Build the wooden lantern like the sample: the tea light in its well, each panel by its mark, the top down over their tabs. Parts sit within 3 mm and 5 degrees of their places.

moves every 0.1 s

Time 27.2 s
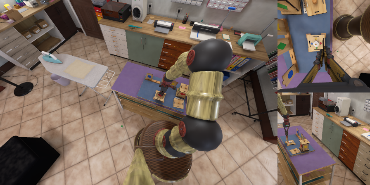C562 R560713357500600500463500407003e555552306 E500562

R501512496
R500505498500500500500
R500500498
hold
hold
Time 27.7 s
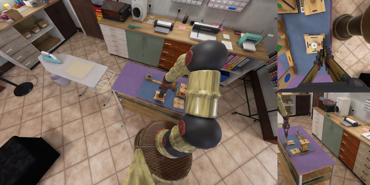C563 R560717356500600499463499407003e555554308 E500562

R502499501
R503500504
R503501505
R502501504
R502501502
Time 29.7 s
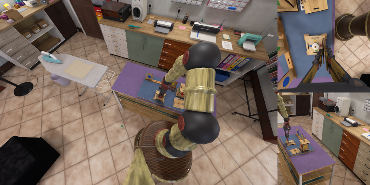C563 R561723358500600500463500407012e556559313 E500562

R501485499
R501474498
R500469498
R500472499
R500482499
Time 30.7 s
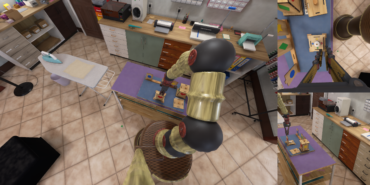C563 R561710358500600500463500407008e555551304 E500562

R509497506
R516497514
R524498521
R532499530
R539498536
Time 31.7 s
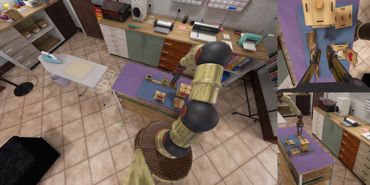C563 R595709390499600499463499407021e571563320 E500562

R534500532
R527502525
R520506519
R511511511
R503517504
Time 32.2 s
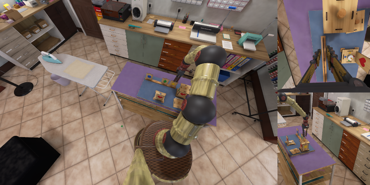C563 R606714401499600499463499407021e578573327 E500562

R499522499
R498524498
R499518499
R499510499
R499503499
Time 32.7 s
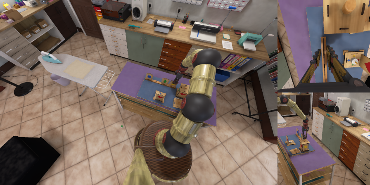C563 R606724401500600499463499407021e580579331 E500562

hold
hold
hold
hold
R498498499
hold
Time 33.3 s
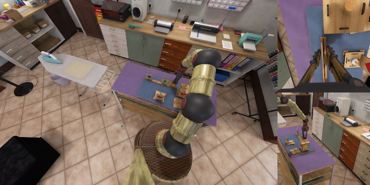C563 R606724401500600499463499407021e580579331 E500562

R498498499
hold
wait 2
R499498499501500500479
hold
R499498498500500500500
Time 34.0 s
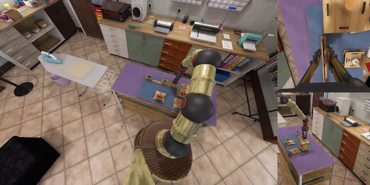C563 R606724401500600500463500407020e580579331 E500562

hold
hold
hold
hold
hold
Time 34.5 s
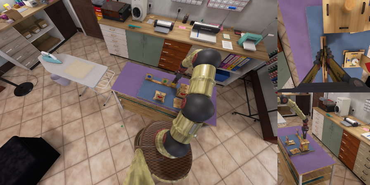C563 R606724401500600500463500407003e580579331 E500562

hold
hold
R499496499
R499491499
R498486498
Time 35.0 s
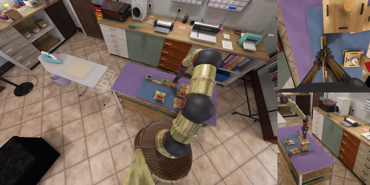C563 R606722401500600500463500407003e579579330 E500562

R498482497500502500500
R494482493500507500500
R490484487500515500500
R484489478500523500500
R479491473500530500500
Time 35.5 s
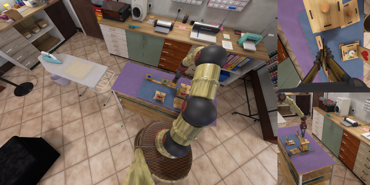C563 R601715394500600500440500420003e576571325 E500562

R477494470499534500500
R476495469499536501500
R476498468499536501500
R476498469500536501500
R477499468499536500500
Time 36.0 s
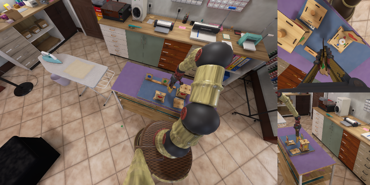C563 R589714379500600501404500472003e570562317 E500562

R477499469499536500500
R478500470500534501500
R480500472500531501500
R483501476500526501500
R487502482499521500500
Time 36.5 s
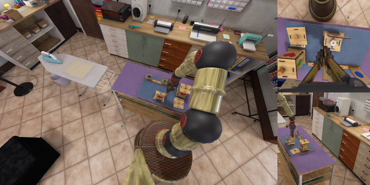C563 R579715366500600501404499526003e565557311 E500562

R491504487499515500500
R495504493500508500500
R498503496500503501500
R500500498500501501500
hold
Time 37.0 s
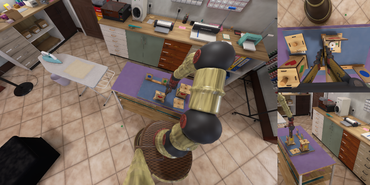C563 R577717363499600500407499537003e564557311 E500562

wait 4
R501499499
hold
hold
R500498499
hold
hold
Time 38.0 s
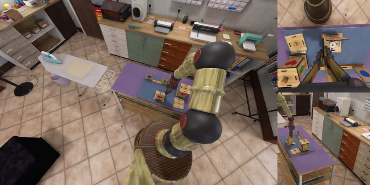C563 R577717363499600500407499537003e564557311 E500562

R498499500
R497500501
R496501501
R496501500
R497501500
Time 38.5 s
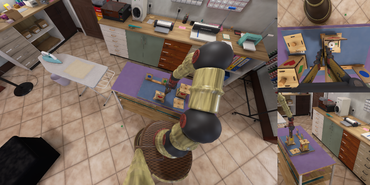C563 R576718364499600500407499537003e564558311 E500562

R498502499
R499502499
R500503499
R500503499
R500504499
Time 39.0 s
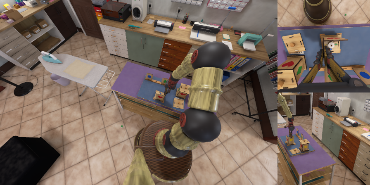C563 R575720364499600500407499537003e564559313 E500562

R500504499
R500505499
R500505498500500500500
R500504499
R500502499
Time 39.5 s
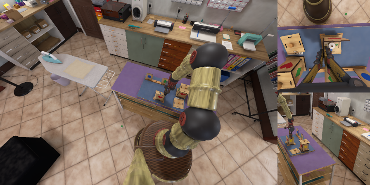C563 R575723364499600500407499537003e564561314 E500562

hold
hold
R500500499500500500510
R500500499500500500503
R500497499
R500491499
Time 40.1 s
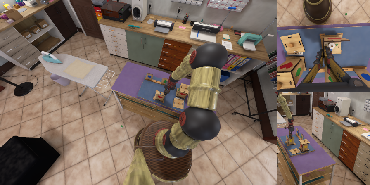C563 R575722364500600500407500537005e564561315 E500562

R500480499
R500470498
R500469498
R500477498
R501487499
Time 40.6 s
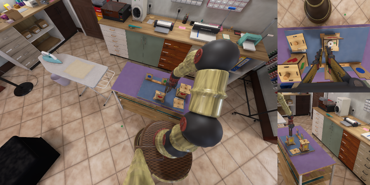C562 R575710364500600501407499537008e562554308 E500562

hold
hold
R500499499
hold
hold
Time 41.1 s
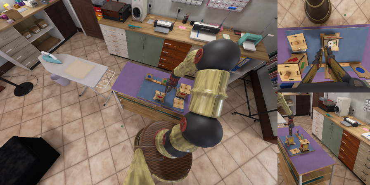C563 R575710364500600500407500537008e562553307 E500562

hold
R500499502500497500513
R501499507500493500500
R503498513500487500500
R504498519500481500500
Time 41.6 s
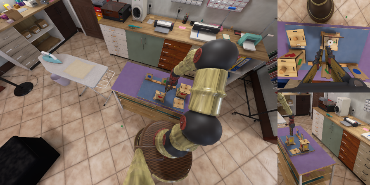C563 R576710368500600500403500524009e563554309 E500562

R505498526500474500500
R505498531501469500500
R506498534501466500500
R506498535501465500500
R506498535500465500500
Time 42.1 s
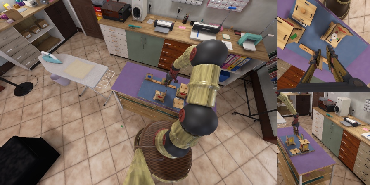C563 R579710385499600499406499467021e564560317 E500562

R506497536501464499500
R506498536501464499500
R506498535501465500500
R505498532501467500500
R505499529501470500500
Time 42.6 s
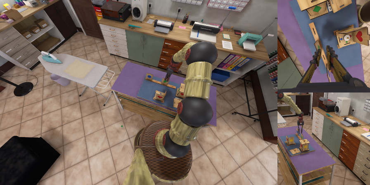C563 R582710403500600499443499418021e566568326 E500562

R504503523501476500500
R503507517501482500500
R502512509501490500500
R500517503
R500522499
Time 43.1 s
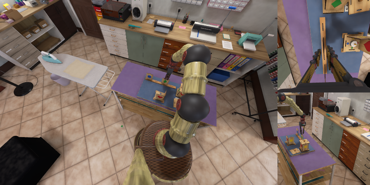C563 R583717410499600500462499407021e567576332 E500562

R500523499
R500517499
R499510499
R500503499
R500500498
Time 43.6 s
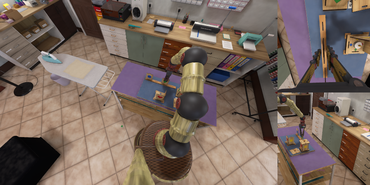C563 R583724410500600500462500407021e567581335 E500562

R500498498500499499500
hold
R499498499500500500500
hold
hold
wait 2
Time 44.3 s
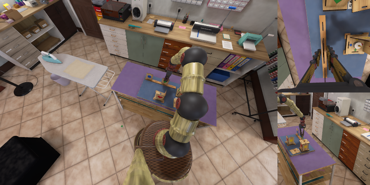C563 R583724410500600500463500407021e567581335 E500562

R500499499
R500499499500500500479
hold
hold
hold
hold
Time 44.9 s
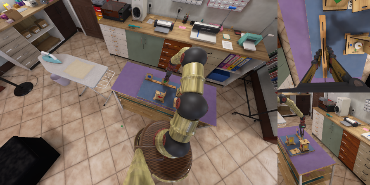C563 R583724410500600500463500407010e567581335 E500562

hold
hold
hold
hold
hold
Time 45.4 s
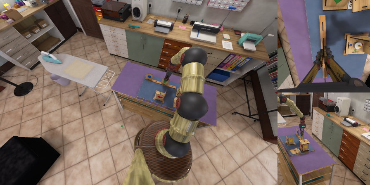C563 R583724410500600500463500407003e567581335 E500562

R500495499
R500491499
R499485498500501500500
R498481497500503500500
R493480494500508500500
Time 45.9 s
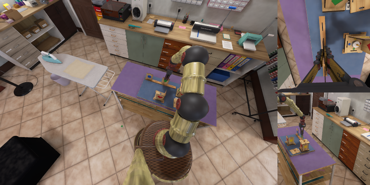C563 R583719409500600500461500408003e567577333 E500562

R486484489500517500500
R479489484500526500500
R475492481500532500500
R473495479500535501500
R472497479500536501500
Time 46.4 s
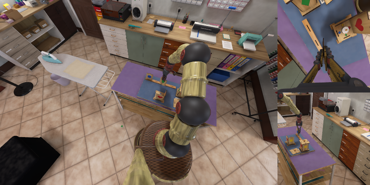C563 R572714402500600500424500435003e561570328 E500562

R473498478499537501500
R473499476499537501500
R475499474500537501500
R475498471500536501500
R479498466500534501500
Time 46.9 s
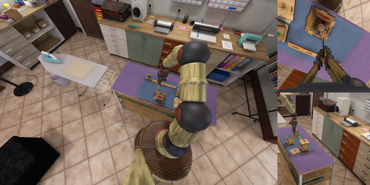C563 R559714390500600501400500496003e554564322 E500562

R484498463499530501500
R490500463499524501500
R494502468499518500500
R497505477499512500500
R499506488
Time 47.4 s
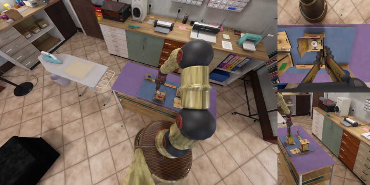C563 R553715374500600500407500536003e551559315 E500562

R501505496500502500500
hold
R501499498
hold
hold
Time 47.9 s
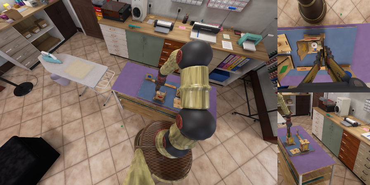C563 R553717373500600500407500537003e551559315 E500562

hold
hold
R502499499
hold
hold
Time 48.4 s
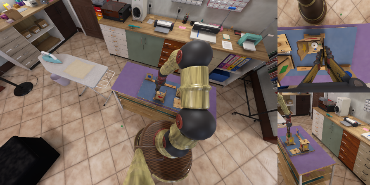C563 R553717373500600500407500537003e551559315 E500562

R501498499
hold
hold
R503499498
R505500497
R506500497
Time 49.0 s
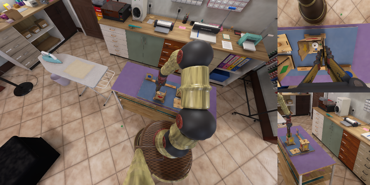C563 R554717373500600500407500537003e552559315 E500562

R506501497
R504501498
R503502498
R501502499
R501503499
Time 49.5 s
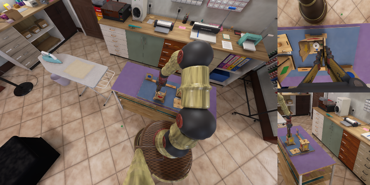C563 R555719372500600500407500537003e552560316 E500562

R501503499
R501503499
R500504499
R500506499
R501505499
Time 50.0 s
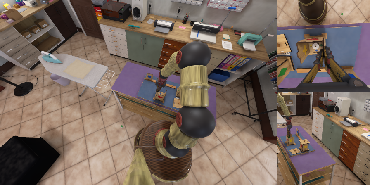C563 R555722372500600500407500537003e552562318 E500562

R501503499
R501501499
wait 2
R501500498500500500510
R501500498500500500503
R501496498
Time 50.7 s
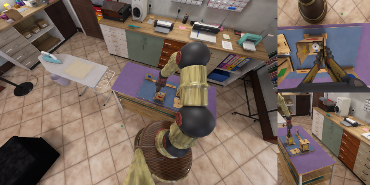C563 R555723372500600500407500537004e553563319 E500562

R501490498
R501480499
R500471499
R500470499
R501477499
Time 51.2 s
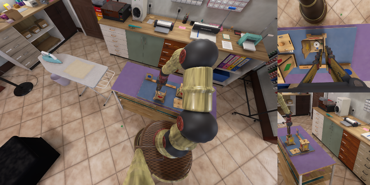C563 R555712372500600500407500537008e552557313 E500562

R501487499
hold
R501498499
hold
hold
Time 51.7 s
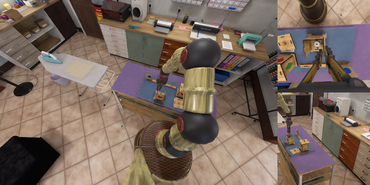C563 R555710372500600500407500537008e552555311 E500562

hold
R499498503500503500513
R498498508500507500500
R495497517500513500500
R492497524500520500500
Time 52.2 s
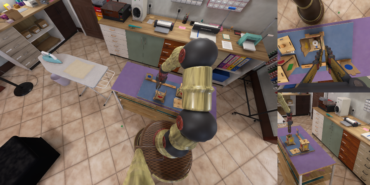C563 R554710376500600500411500546008e551556313 E500562

R489498532500527500500
R488498539500532501500
R487498543501534501500
R486498544501535500500
R486498543501536500500
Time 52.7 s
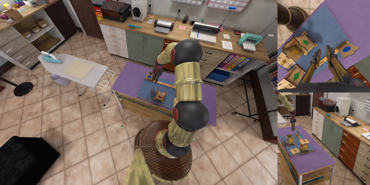C563 R547709399500600499455501590021e548564323 E500562

R486498543501537500500
R486498543501536500500
R487498543501535500500
R488499539501533501500
R490500534501529501500
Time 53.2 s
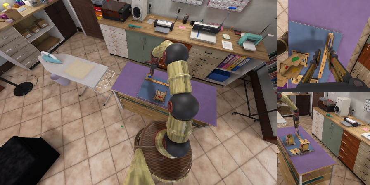C563 R540710421500600499517501599021e545576335 E500562

R492502527501523500500
R494506519501517500500
R497512510501510500500
R500516503
R501521500
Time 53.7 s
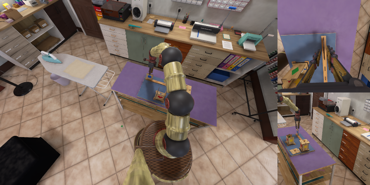C563 R538715428500600499537500593021e543585341 E500562

R501523499
R501518499
R501511498
R501504499
hold
